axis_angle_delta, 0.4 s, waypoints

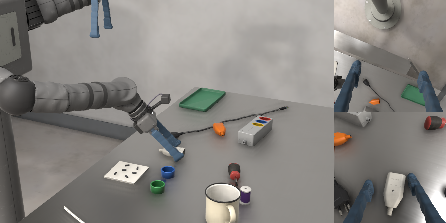R 694 5 20, 60 24 -77, 37 -93 0, 76. L 360 208 336, 0 0 -100, -10 100 0, 124. Camera 1081 -1262 689, -29 88 -38, 95 31 -1

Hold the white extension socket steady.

right position: 0.0 0.0 0.0; rotation: 0.97 -0.25 0.07 0.3; gripper: 3.3
left position: 0.0 0.0 0.0
